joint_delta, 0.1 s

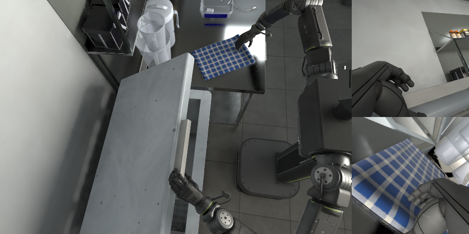R joints -31 110 -43 79 -142 -44 -132, 323 -590 893, 5 2 -100, 89 46 5, 61, tips 12 2 104, 18 76 106, 3 76 105, -10 76 102, -23 77 91. L joints 38 72 -30 108 136 -12 -31, 573 260 1227, 55 -70 -45, -60 4 -80, 46, tips 12 -10 105, 18 -69 105, 3 -69 105, -10 -69 102, -23 -71 92. Torso joints 774. Camera 494 359 2041, 15 -36 -92, -98 -14 -10

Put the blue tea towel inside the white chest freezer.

R498491504494498497498497t502503500i500500500m500500500r500500500l500501500 L508501491501496503505501t500500500i500500500m500500500r500500500l500501500
